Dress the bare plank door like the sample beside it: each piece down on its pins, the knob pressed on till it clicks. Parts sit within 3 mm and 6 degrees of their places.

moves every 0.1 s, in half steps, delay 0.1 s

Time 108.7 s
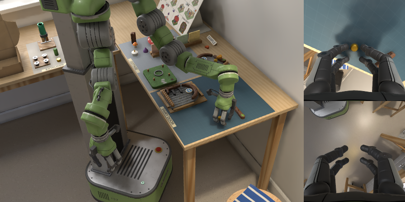C542 R440756453500600500581500441029t518478646i518523647m482523646r482477646e437714527 L561783529500600500562500579025t519520646i518480647m482480646r482520647e509727584

Lt500496500i500505500m500505500r500495500
Lt500499500i500502500m500501500r500499500
Lt500496499i500507497m500505498r500494498
Lt500495498i500508496m500506497r500493497
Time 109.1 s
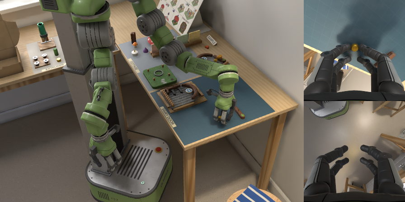C542 R440756453500600500581500441029t518478646i518523647m482523646r482477646e437714527 L561783529500600500562500579018t519517647i518484647m482485646r482515647e509726584

Lt500494498i500509497m500507498r500493497
L499492502i500507498
L498482501r500498500
L489472510
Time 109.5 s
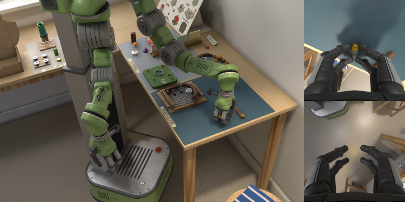C542 R440756453500600500581500441029t518478646i518523647m482523646r482477646e437714527 L561782529500600500562500579016t519517646i518485646m482491644r482508644e509726584

L470468527
L449470545
L434476555
L426480561
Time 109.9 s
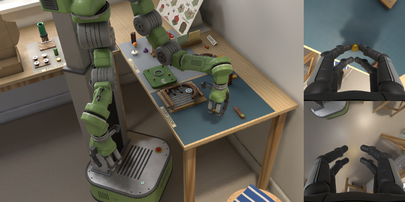C542 R440756453500600500581500441029t518478646i518523647m482523646r482477646e437714527 L552775537500600499562500579016t519517646i518485646m482492644r482508644e501731592

L423484565
L425488565
L425492565
L423494567
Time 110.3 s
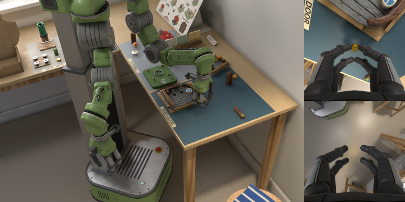C542 R440756453500600500581500441029t518478646i518523647m482523646r482477646e437714527 L538772548501600499562500579016t519517646i518485646m482492644r482508644e491735602

L421498566
L428504560
L445512545
L465514530
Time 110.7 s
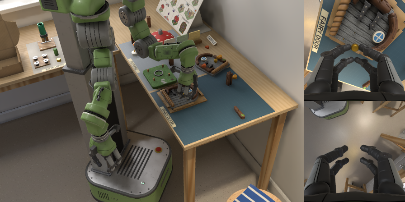C542 R440756453500600500581500441029t518478646i518523647m482523646r482477646e437714527 L522772561500600499562500579016t519517646i518485646m482492644r482508644e478736616

L484508514
L497504505
Le491466510
Le491466510
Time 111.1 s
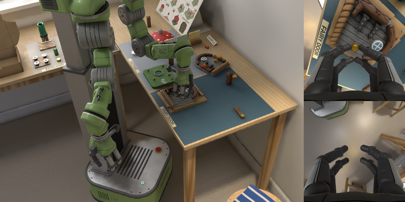C542 R440756453500600500581500441029t518478646i518523647m482523646r482477646e437714527 L519774564500600500562500579016t519517646i518485646m482492644r482508644e474737621

hold
L498500501
L495502503
L491504504
L491508504
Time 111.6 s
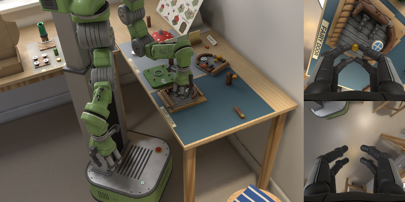C542 R440756453500600500581500441029t518478646i518523647m482523646r482477646e437714527 L519774564500600500562500579016t519517646i518485646m482492644r482508644e474738621

L495510503e494500509
L497512503
L499512502
L499512502
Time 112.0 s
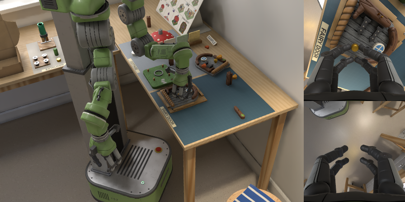C542 R440756453500600500581500441029t518478646i518523647m482523646r482477646e437714527 L518777565500600500562500579016t519517646i518485646m482492644r482508644e473738622

L499508502
hold
hold
Lt500496499i500506499
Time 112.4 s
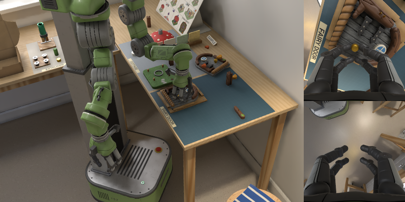C542 R440756453500600500581500441029t518478646i518523647m482523646r482477646e437714527 L518778565500600500562500579016t519517646i518485646m482492644r482508644e473738622

Lt500498499i500502499
Lt500501500i500499500
Lm500498500r500502500
Lt500502500i500498500m500497500r500503500
Lt500503500i500498500m500496500r500504500
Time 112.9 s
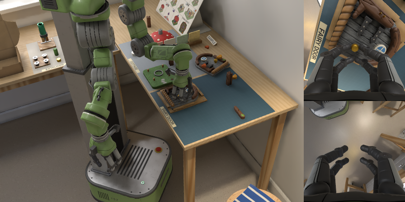C542 R440756453500600500581500441029t518478646i518523647m482523646r482477646e437714527 L518778565500600500562500579018t518518646i518484647m482492644r482508644e473738622

Li500497500
L500494500t500501500m500494501r500507501
L499478502m500493502r500507502
L501464502r500507502
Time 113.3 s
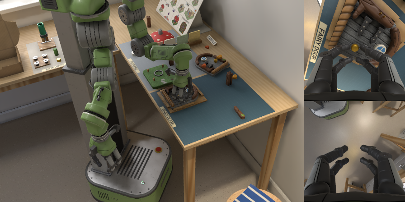C542 R440756453500600500581500441029t518478646i518523647m482523646r482477646e437714527 L518778564500600500562500579023t519520646i518481647m482487644r482512644e473738622

L501474502m500496501
L499490502m500497501
Le497492505
Lr500501500
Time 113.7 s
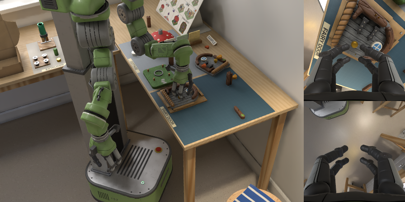C542 R440756453500600500581500441029t518478646i518523647m482523646r482477646e437714527 L518773565500600500562500579024t519520646i518480647m482481646r482519646e473736622

hold
hold
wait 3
L499502502
hold
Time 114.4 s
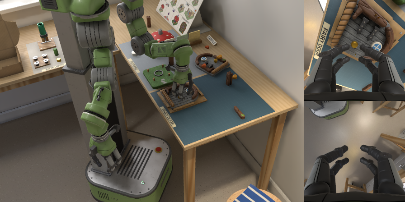C542 R440756453500600500581500441029t518478646i518523647m482523646r482477646e437714527 L518773565500600500562500579024t519520646i518480647m482480646r482520646e473736622

hold
L500498500
Lt500495500i500506500m500505500r500496500
hold
Lm500505500r500496500
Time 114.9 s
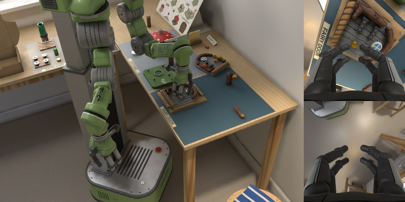C542 R440756453500600500581500441029t518478646i518523647m482523646r482477646e437714527 L518773565500600500562500579019t519518646i518483647m482482647r482518646e473736622

Lt500495500i500506500m500505500r500496500
Li500506500m500505500r500496500
Lt500495500i500506500m500505500r500496500
Lt500495500i500506500m500505500r500496500
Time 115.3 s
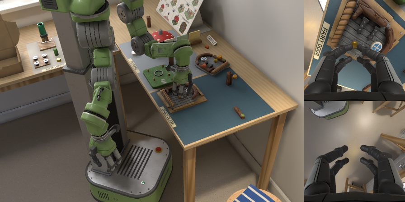C542 R440756453500600500581500441029t518478646i518523647m482523646r482477646e437714527 L518773565500600500562500579007t519512646i518489647m482488647r482514646e473736622

Lt500495500i500506500m500505500r500496500
Lt500495500m500505500r500495500
Lt500496500m500505500r500495500
L499502502t500496500i500502499r500495500
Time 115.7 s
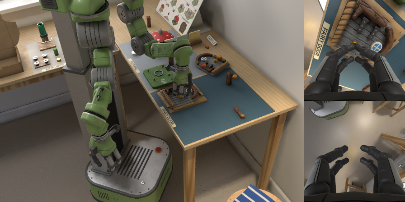C542 R440756453500600500581500441029t518478646i518523647m482523646r482477646e437714527 L518773565500600500562500579000t519507647i518494648m482493647r482509647e473736622

L499506502t500498499i500504498m500503499r500498499
L499508502t500495498i500508496m500507497r500494497
L499512502i500508497r500495498
L499516502i500507497r500494498
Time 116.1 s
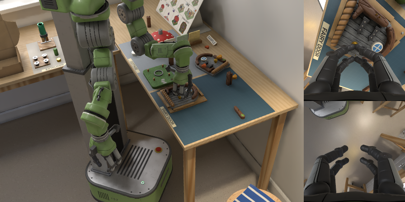C542 R440756453500600500581500441029t518478646i518523647m482523646r482477646e437714527 L518774565500600500562500579000t519507647i518494647m482495647r482507646e473736622

L499520504t500490495i500514493m500514493r500487494
L499524504t500492497i500512496m500509496r500491496
L499526504
L499528504
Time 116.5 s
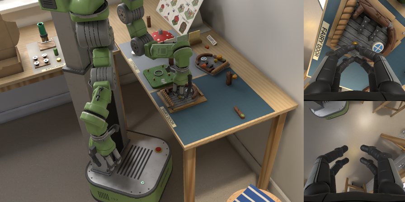C542 R439756453500600500581500441029t518478646i518523647m482523646r482477646e437714527 L518774564500600500562500579000t519507647i518495646m482495647r482507646e474737621

L501532504
Le488498515
L500534506
hold
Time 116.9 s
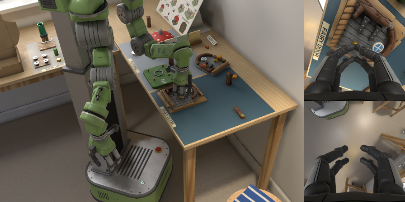C542 R439756453501600500581499441029t518478646i518523647m482523646r482477646e437714527 L518774564500600500562500579000t519507647i518495646m482495647r482507646e474736621

hold
hold
hold
hold
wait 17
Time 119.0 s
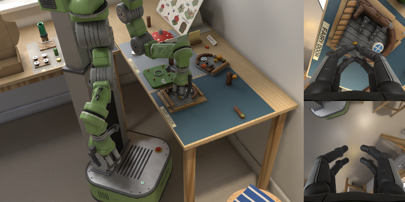C542 R439756453500600500581500441029t518478646i518523647m482523646r482477646e437714527 L518774564499600500562500579000t519507647i518495646m482495647r482507646e474736621

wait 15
L500528506
L500508506t500494498i500509497m500506497r500494497
L505486503499502498500t500503499i500498499m500496499r500503499
L529478493499508498500t500512500i500487500m500486500r500512500
L557480480499514498500t500514500i500484500m500484501r500514501
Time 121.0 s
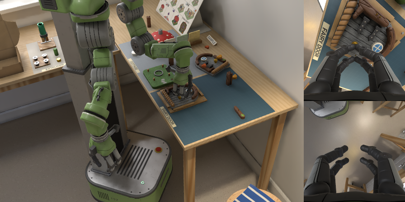C542 R440756453500600500581500441029t518478646i518523647m482523646r482477646e437714527 L519773564500600501563500578000t519508647i518494646m482494646r482508646e475734620

L577490473498520499500m500487501r500512501
L587494467498524499500m500493500
L594498465501524498500
L594500465501524498500
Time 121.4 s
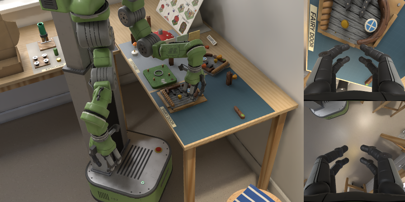C542 R440756453500600500581500441029t518478646i518523647m482523646r482477646e437714527 L534771559499600500572500569025t519521647i518480647m482480647r482521647e483732611

L594500465498526499500
L594502467499526498500
L594502467499524498500
L592504466499524498500
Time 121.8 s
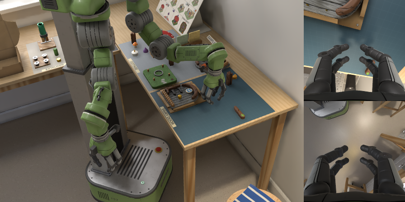C542 R440756453500600500581500441029t518478646i518523647m482523646r482477646e437714527 L555771551499600501584500554026t519521647i518479647m482479647r482522647e499728599

L592506466499524498500
L587510467499524498500
L573514474499520498500
L550516482499514498500
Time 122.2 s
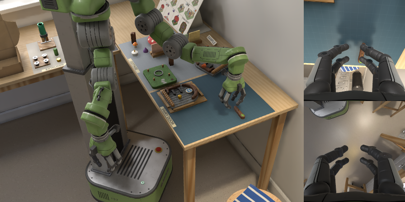C542 R440756453500600500581500441029t518478646i518523647m482523646r482477646e437714527 L576773542499600501593501536026t519521647i518479647m482479647r482522647e518719588

L525512492
hold
L498500501
hold
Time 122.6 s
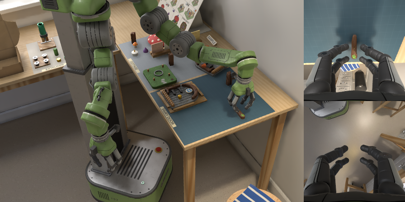C542 R440756453500600500581500441029t518478646i518523647m482523646r482477646e437714527 L582775540500600501595500533026t519521647i518479647m482479647r482522647e520717587

L498504501498502499500
L499528502
L499550502
L498544501
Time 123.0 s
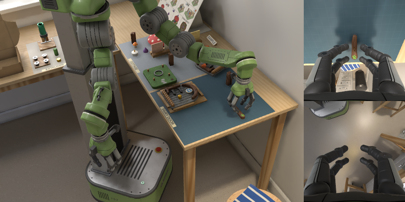C542 R440756453500600500581500441029t518478646i518523647m482523646r482477646e437714527 L581779540500600500595500532026t519521647i518479647m482479647r482522647e520718587

L498524501
L497508503
L497502503
hold
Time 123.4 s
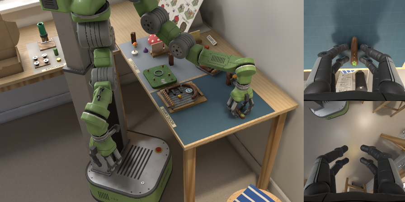C542 R440756453500600500581500441029t518478646i518523647m482523646r482477646e437714527 L581784540500600500595500532026t519521647i518479647m482479647r482522647e520719587

Li500499500
Lt500497500i500503500m500503500r500497500
Lt500494500i500505500m500505500r500495500
hold
Lt500494500i500505500m500505500r500495500
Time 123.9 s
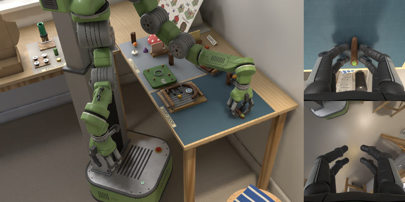C542 R440756453500600500581500441029t518478646i518523647m482523646r482477646e437714527 L581784540500600500595500532020t519518647i518482647m482482647r482519647e520719587

Lt500495500i500505500m500505500r500495500
Li500505500m500505500r500495500
Lt500497498i500504498m500504498r500496498
Lt500494497i500509496m500509496r500491496
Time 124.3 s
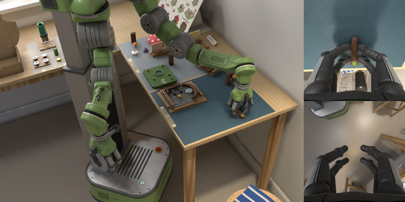C542 R440756453500600500581500441029t518478646i518523647m482523646r482477646e437714527 L581784540500600500595500532013t519514647i518485647m482484647r482516647e520719587

Lt500491496i500513494m500514494r500486494
Lm500513495
L498500501
L498488501
L493476504500504500500
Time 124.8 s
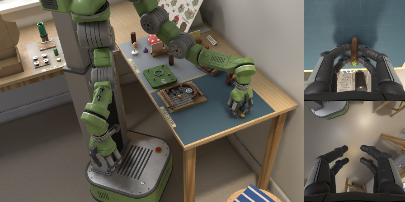C542 R440756453500600500581500441029t518478646i518523647m482523646r482477646e437714527 L581784540500600500595500532011t519513646i518486646m482485646r482515646e520719587

L466468512500524500500
L430470523500546500500
L403472530500564500500
L389474535500574500500
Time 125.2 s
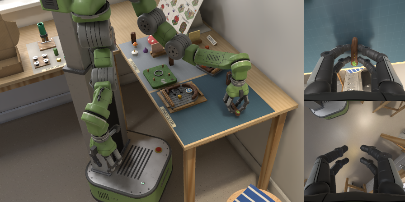C542 R440756453500600500581500441029t518478646i518523647m482523646r482477646e437714527 L572778543501600500600499509011t519513646i518486646m482485646r482515646e509725593

L385476536501578502500
L383480536501580502500
L385484536501580502500
L385488538501580502500
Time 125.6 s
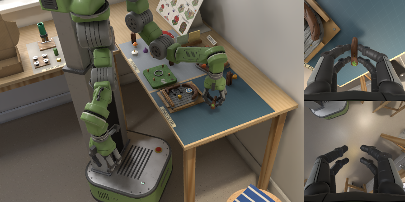C542 R440756453500600500581500441029t518478646i518523647m482523646r482477646e437714527 L547773551501600499588499453011t519513646i518486646m482485646r482515646e490729605

L383494537502580501500
L385502536502578501500
L410516528501562502500
L439528519501542502500
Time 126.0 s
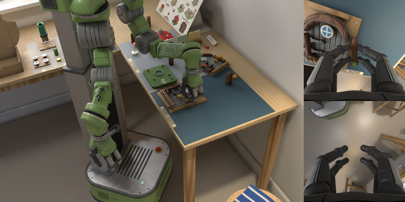C542 R440756453500600500581500441029t518478646i518523647m482523646r482477646e437714527 L526772558501600500554499416011t519513646i518486646m482485646r482515646e478729616

L471522509501520502500
L491510504499506502500
hold
hold
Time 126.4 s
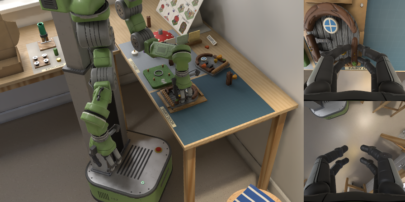C542 R440756453500600500581500441029t518478646i518523647m482523646r482477646e437714527 L518776560500600500537500407011t519513646i518486646m482485646r482515646e474730621

hold
L500502500
L502506501
L502508501
L499510502
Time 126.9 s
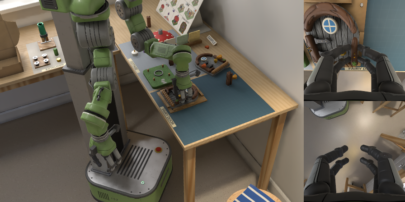C542 R440756453500600500581500441029t518478646i518523647m482523646r482477646e437714527 L518777560500600500537500407011t519513646i518486646m482485646r482515646e474730621

L499512502
L499510502
L499508502
hold
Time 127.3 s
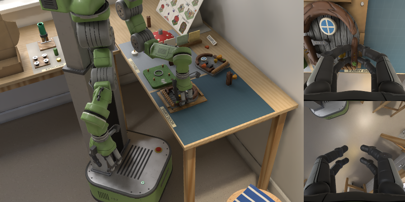C542 R440756453500600500581500441029t518478646i518523647m482523646r482477646e437714527 L518779560500600500537500407011t519513646i518486646m482485646r482515646e474731621

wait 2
L498498501t500494498i500508497m500509497r500491497
Lt500498499i500502499m500503499r500497499
L500496500t500501500i500499500m500499500r500501500
Lt500501500i500499500m500499500r500501500
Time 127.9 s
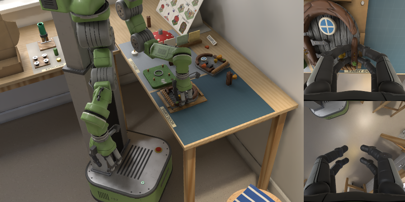C542 R440756453500600500581500441029t518478646i518523647m482523646r482477646e437714527 L518779560500600500537500407013t519514647i518485646m482484646r482516646e474731621

Lt500502500i500498500m500498500r500502500
L499500502t500503500i500498500m500498500r500502500
L499498502t500507500i500494500m500494500r500506500
L499494502t500507500i500494500m500494500
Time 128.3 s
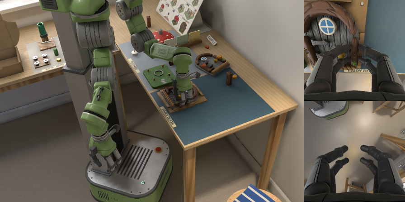C542 R440756453500600500581500441029t518478646i518523647m482523646r482477646e437714527 L518779560500600500537500407020t519518647i518482646m482481646r482519647e474731621

L499484502
L501474504500494500500i500497500
L509468513500472500500t500501500
L520468526500446500500
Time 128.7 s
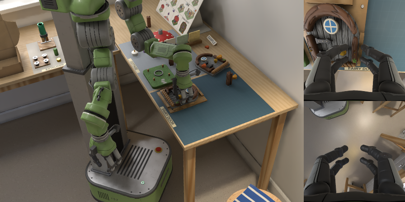C542 R440756453500600500581500441029t518478646i518523647m482523646r482477646e437714527 L518775560500600500541500409030t519523647i518477646m482477647r482523647e474730621

L532474537500426500500
L538484545502416501500
L545490551502410501500
L550494554500410500500
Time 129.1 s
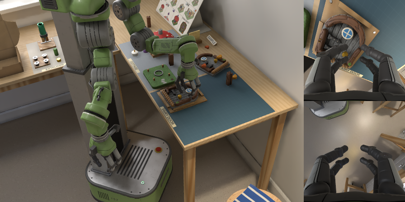C542 R440756453500600500581500441029t518478646i518523647m482523646r482477646e437714527 L526770569500600500584500445031t519523647i518477646m482477647r482523647e474729621

L553498557500410500500e505502497
L556502562502410501500e507500496
L560504570502410499500
L567504575502410499500
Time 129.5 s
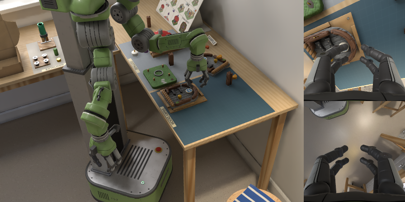C542 R440756453500600500581500441029t518478646i518523647m482523646r482477646e437714527 L538770581499600499599501510031t519523647i518477646m482477647r482523647e475730620

L572502581501410498500e531502492
L577502586501410498500e541498494
L582502588502412501500
L587502587502412501500
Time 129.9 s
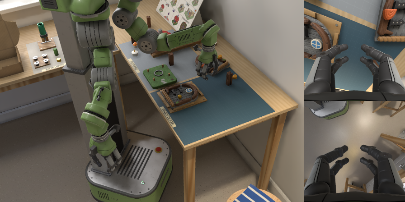C542 R440756453500600500581500441029t518478646i518523647m482523646r482477646e437714527 L556771601499600499565501576031t519523647i518477646m482477647r482523647e485731619

L587500577502410499500
L587500562502410499500
L584502541502410499500
L581506521502410499500
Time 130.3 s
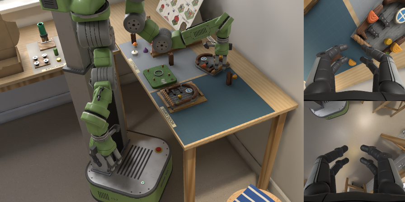C542 R440756453500600500581500441029t518478646i518523647m482523646r482477646e437714527 L575772615499600500502500600031t519523647i518477646m482477647r482523647e502731620

L575514497501412496500
L568520478501414496500
L554522469501428498500
L540522467501446498500
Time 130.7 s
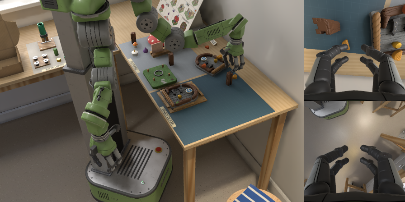C542 R440756453500600500581500441029t518478646i518523647m482523646r482477646e437714527 L588775613499600500448500586031t519523647i518477646m482477647r482523647e513731619

L518514478501470498500
L505504489
hold
hold
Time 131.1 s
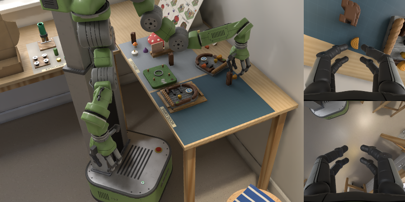C542 R440756453500600500581500441029t518478646i518523647m482523646r482477646e437714527 L592778610499600500433499574031t519523647i518477646m482477647r482523647e517730617

hold
hold
L498498499
hold
L498498499
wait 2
L498516501500502500500
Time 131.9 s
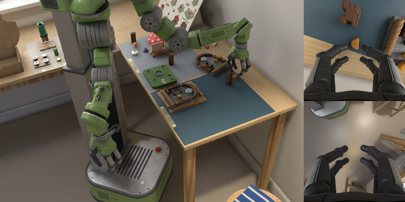C542 R440756453500600500581500441029t518478646i518523647m482523646r482477646e437714527 L592778609500600500433500574031t519523647i518477646m482477647r482523647e517730617

L498532501
L496532501500502500500
L498520499
hold
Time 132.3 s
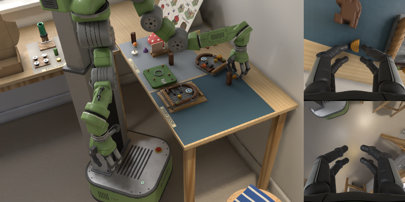C542 R440756453500600500581500441029t518478646i518523647m482523646r482477646e437714527 L592784609499600500434499575031t519523647i518477646m482477647r482523647e516731617

L498502501
hold
hold
Lt500495500i500504500m500504500r500495500
hold
